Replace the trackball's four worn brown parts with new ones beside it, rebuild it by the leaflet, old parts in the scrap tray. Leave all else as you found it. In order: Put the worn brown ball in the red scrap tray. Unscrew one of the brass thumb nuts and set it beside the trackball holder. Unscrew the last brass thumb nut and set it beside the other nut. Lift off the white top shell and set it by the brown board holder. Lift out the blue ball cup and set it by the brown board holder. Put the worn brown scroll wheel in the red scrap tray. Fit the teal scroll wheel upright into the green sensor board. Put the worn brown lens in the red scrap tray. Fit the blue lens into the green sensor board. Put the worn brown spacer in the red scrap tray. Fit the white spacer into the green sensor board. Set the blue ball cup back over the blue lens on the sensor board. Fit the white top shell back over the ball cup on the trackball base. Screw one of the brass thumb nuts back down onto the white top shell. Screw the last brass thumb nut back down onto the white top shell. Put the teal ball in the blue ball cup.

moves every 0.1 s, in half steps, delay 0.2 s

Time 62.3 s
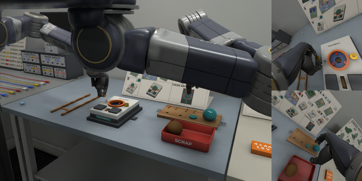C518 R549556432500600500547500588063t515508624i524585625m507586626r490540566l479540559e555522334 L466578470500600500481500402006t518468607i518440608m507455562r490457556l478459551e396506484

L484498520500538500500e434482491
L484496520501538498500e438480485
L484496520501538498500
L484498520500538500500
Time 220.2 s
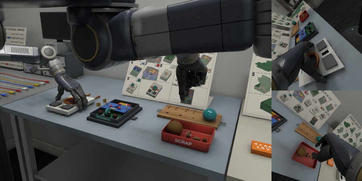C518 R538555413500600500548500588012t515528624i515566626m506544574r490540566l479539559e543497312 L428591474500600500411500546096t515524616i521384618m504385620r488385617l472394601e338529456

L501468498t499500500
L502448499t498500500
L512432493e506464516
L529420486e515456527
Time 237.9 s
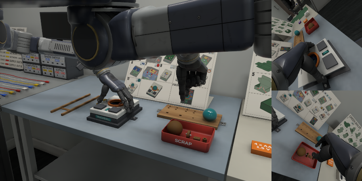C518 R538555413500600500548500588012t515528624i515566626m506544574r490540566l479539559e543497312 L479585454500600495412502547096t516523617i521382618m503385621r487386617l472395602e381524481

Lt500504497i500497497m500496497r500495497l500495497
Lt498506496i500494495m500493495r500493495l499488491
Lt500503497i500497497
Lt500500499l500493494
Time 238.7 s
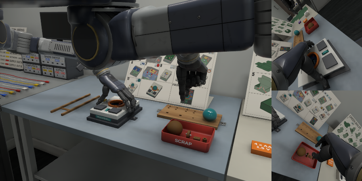C518 R538555413500600500548500588012t515528624i515566626m506544574r490540566l479539559e543497312 L479585454500600495412502547096t515529613i521377613m503377615r487377611l471381591e381524481

L498444499m501500500e503470505
L498450499e501472504
L499464498e501482502
L498482499e502494501
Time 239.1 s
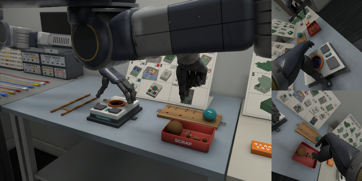C518 R538555413500600500548500588012t515528624i515566626m506544574r490540566l479539559e543497312 L479575454500600495412502547096t515529613i521378613m504377615r487376611l471381590e381520482

L498494499e502496501
hold
hold
hold
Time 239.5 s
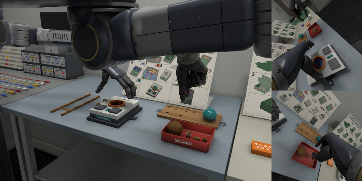C518 R538555413500600500548500588012t515528624i515566626m506544574r490540566l479539559e543497312 L479572454500600495412502547096t515529613i521378613m504377615r487376611l471381590e381517482

Lt500498502i499502502m500507502r500502501
Lt500494505i496507506m499532503r500524506l500506506
Lt501489508i495513509m500567483r501564496l503539516
Lt502487508i495515508m502568465r502576469l507572500
Lt500489505m503544459r502555452l507571468
Ll504542456
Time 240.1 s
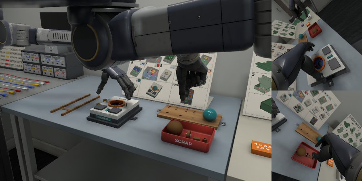C518 R538555413500600500548500588012t515528624i515566626m506544574r490540566l479539559e543497312 L479572454500600495412502547096t515524618i518383619m503412617r487404617l472391599e381517482

Lt499497501r501504481
Lm500501496l500500488
Ll501499496
Lt500490502i500510502r500500498l501499497
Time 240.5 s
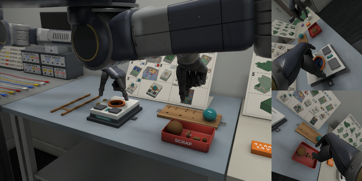C518 R538555413500600500548500588012t515528624i515566626m506544574r490540566l479539559e543497312 L479572454500600495412502547073t515513623i515394623m506456576r490459568l478462563e381517482

L494500505500496500500t500484501i500518499
L488500511500490500500t500485499i500517496
L481502521500482500500t500489495i500513489
L474504532502474501500t500490489i501512485
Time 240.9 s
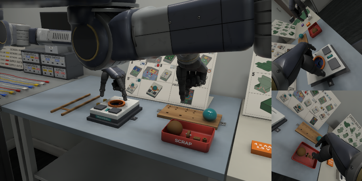C518 R538555413500600500548500588012t515528624i515566626m506544574r490540566l479539559e543497312 L479572455500600495411502546059t515504625i515404625m506456574r490460566l479461560e380517482

L468504536502468501500t500489484i501511488
L465506540502464501500t500490487i501510493e453476488
L466506542502462501500t501488492i501508498
L466506542504462501500t501490498
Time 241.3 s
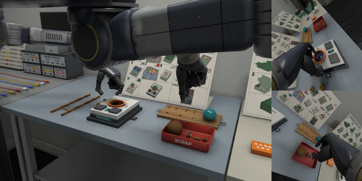C518 R538555413500600500548500588012t515528624i515566626m506544574r490540566l479539559e543497312 L473573462501600496403502526031t516486611i516424609m506456574r490460566l479461559e370514480

L466506542502464501500t500499499
L466504542502464501500t500500499i501504499m500500497r500500497l500500498
L466504542502462501500t500500499i500501500m501500500r500501500l500500501
L467510540503464503500t501498500m500500501r500500501l500500501e480486490
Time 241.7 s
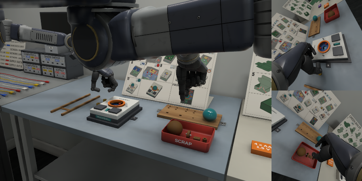C518 R538555413500600500548500588012t515528624i515566626m506544574r490540566l479539559e543497312 L466575472501600497400501498019t516478607i517431608m506456574r490460566l479461559e362510477

Re501498502 L473526534503470503500e485498493
L480540525502478501500t500498500i500502500m500500499r500499499l500500499e489514495
L488540513500488500500t500498500i500499500m501500500r501500500l501500500
L495530503i500499500m501500500r500501500
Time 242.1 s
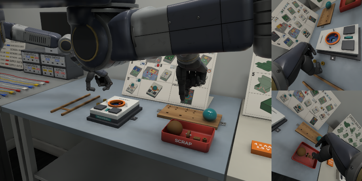C518 R538555413500600500548500588012t515528624i515566626m506544574r490540566l479539559e543497312 L460578480500600499403500476018t517477606i517432608m506457574r490460566l479461560e358509475

L498516499m500500501r500500501
L498506499
hold
hold
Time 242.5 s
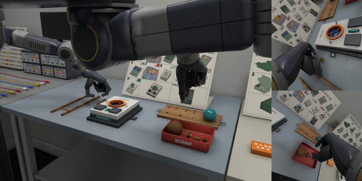C518 R538555413500600500548500588012t515528624i515566626m506544574r490540566l479539559e543497312 L459584482500600499404500470016t517475606i517431608m507457574r490460566l479461560e358513475

hold
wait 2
L501510498502498499500
L501522498
L499534498
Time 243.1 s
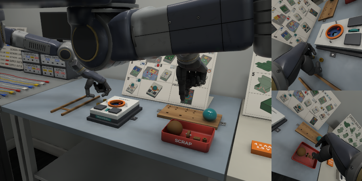C518 R538555413500600500548500588012t515528624i515566626m506544574r490540566l479539559e543497312 L459585482500600499405500470016t517475606i517431608m506457574r490460566l479461560e358513475

L499542498t500496500i500504500
L498536499t500489500i501511500
L500522500t500498499i500502499m500500499r500500499l500500499e508508502
L498510499t501500500i500502500m499500500r500500499e506500502
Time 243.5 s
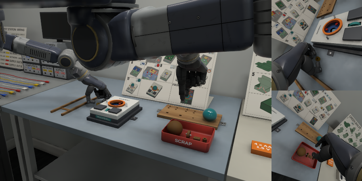C518 R538555413500600500548500588012t515528624i515566626m506544574r490540566l479539559e543497312 L459593482500600500405500470013t517473606i517433608m506457574r490460566l479461560e358519474

L498504499t500504500i500501500
Lt501500499i501505499m500500499r500500499l500500499
Lt500496498i501507497m501500497r500500497l500500497
Lt500495498i501507497l501500497
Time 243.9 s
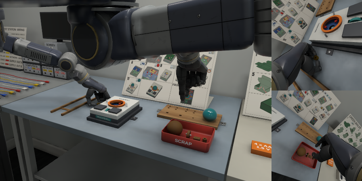C518 R538555413500600500548500588012t515528624i515566626m506544574r490540566l479539559e543496312 L459595482501600500405501470010t517472606i518437608m506457574r490460565l479461559e359520474

Lt500495499m500500497r500500497
L499496498i501505499m500500497r500500497l501499498
L499488498t501495499i501506499m500500497l500500498
L498476499m500500497r500500497l500500498
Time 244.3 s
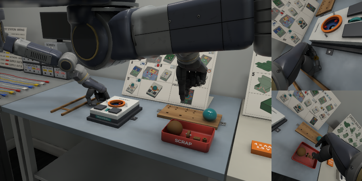C518 R538555413500600500548500588012t515528624i515566626m506544574r490540566l479539559e543496312 L459595482500600500405500470005t517469606i518441606m507457570r490460562l479461556e359520474

L498456499t500496498i501507497m500500497r500500497l500500498
L499440496500498500500m500500497l500499498
L502424492500492500500e497454503
L505418489500484500500m500499497r499499498l500499499
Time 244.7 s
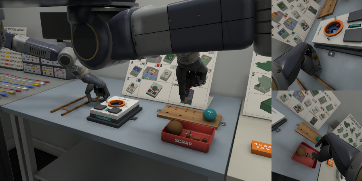C518 R538555413500600500548500588012t515528624i515566626m506544574r490540566l479539559e543496312 L459588482501600500405501469004t518468606i518440608m507457567r491460559l479461553e358517474

L510436482499474502500
L513464479499468502500
L513486479500464500500m500499499r500498499l500499499
L513496479500462500500
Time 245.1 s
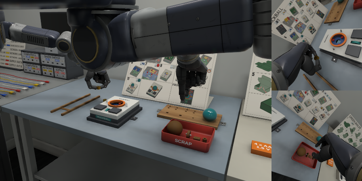C518 R538555413500600500548500588012t515528624i515566626m506544574r490540566l479539559e543497312 L460573479500600500410500455005t518468606i518440608m507456563r490459557l478459552e359509475

L513498479500462500500
L512498481500464500500
L513500479500464500500
L513500479502464499500
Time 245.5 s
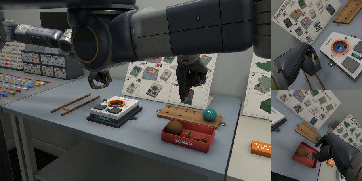C518 R538555413500600500548500588012t515528624i515566626m506544574r490540566l479539559e543497312 L463572475500600500426500432005t518468606i518440608m507455563r490457556l478458551e367512479

L513498479502464499500e564506515
L513498479500462500500
L513500479499462502500
L513502479499464502500
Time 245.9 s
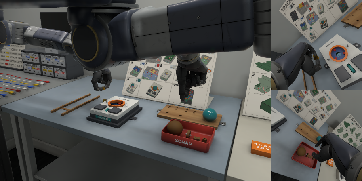C518 R538555413500600500548500588012t515528624i515566626m506544574r490540566l479539559e543497312 L466572471501600501447501415005t518468606i518440608m507455563r490457556l478458551e379515482

L512500481500466500500
L510500482500468500500e559510499
L507504485500476500500
L503510490500484500500
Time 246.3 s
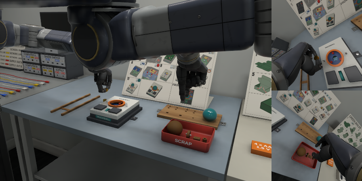C518 R538555413500600500548500588012t515528624i515566626m506544574r490540566l479539559e543497312 L469573466500600500472500404005t518468606i518440608m507455563r490457556l478458551e394518483

L500520494
L499522498
L498514499
L498506499
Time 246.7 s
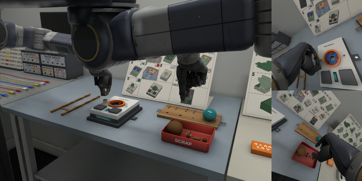C518 R538555413500600500548500588012t515528624i515566626m506544574r490540566l479539559e543497312 L470576465500600500482500402005t518468606i518440608m507455563r490457556l478458551e401521482

hold
hold
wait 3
L496506501
L495512503
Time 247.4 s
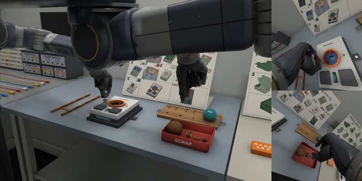C518 R538555413500600500548500588012t515528624i515566626m506544574r490540566l479539559e543497312 L470577465500600500482500402005t518468606i518440608m507455563r490457556l478458551e401522482

L495516503
L496516501t498497498
L496514499
L498510499
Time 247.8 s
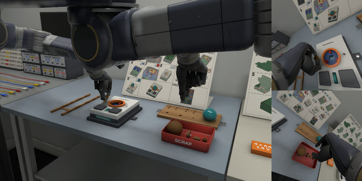C518 R538555413500600500548500588012t515528624i515566626m506544574r490540566l479539559e543497312 L470580465500600500482500402005t518468606i518440608m507455563r490457556l478458551e400523482

L498510499e502496501
L496512499e500500500
Le498504499
hold
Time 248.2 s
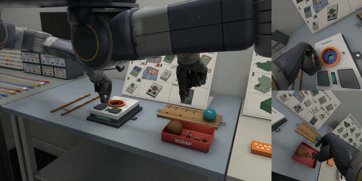C518 R539555413500600500548500588012t515528624i515566626m506544574r490540566l479539559e543497312 L470583465500600500482500402005t517468606i518440608m507455563r490457556l478458551e400524482

hold
Li501506497
Lt500499499i500502499
Lt500501500i500499500
Lt500503500i500498500
Lt500504501i500497500
Lt499505501i499496500
Lt499504500i499495500m500501505r500500503l500501501
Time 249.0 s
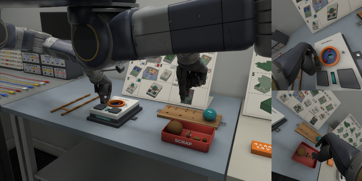C518 R538555413500600500548500588012t515528624i515566626m506544574r490540566l479539559e543497312 L470583465500600500482500402008t517470606i518438608m507455563r490457556l478458551e400524482

Lt500502499m500502507r500501504l501502505
Lt501496500i501505500m500501511r500502509l501502508
L499494498t501492500i501505500
L501488498t501491500i501505500r500501505
